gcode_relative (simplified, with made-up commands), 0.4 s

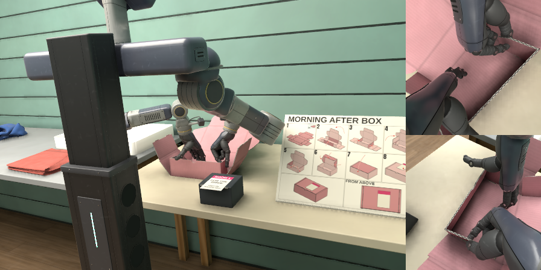R 463 -94 49, -32 -33 -89, -5 94 -33, 0, tips 14 37 124, 18 49 124, 7 45 63, -10 43 56, -22 42 51. L 430 47 51, -43 11 -89, -87 22 45, 96, tips 15 36 106, 21 -130 107, 6 -133 108, -12 -131 104, -31 -125 84. Base. Camera -767 -640 532, 86 44 -25, 43 -90 -8

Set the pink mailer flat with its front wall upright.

T1 G91 G1 X-0.8 Y0.3 Z0.5
T1 M100 (thumb) -1.9 -12.0 5.9
T1 M100 (index) -1.9 10.3 5.7
T2 G91 G1 X15.8 Y5.5 Z-27.9 A-0.9 B-2.8 C0.7 S96.0
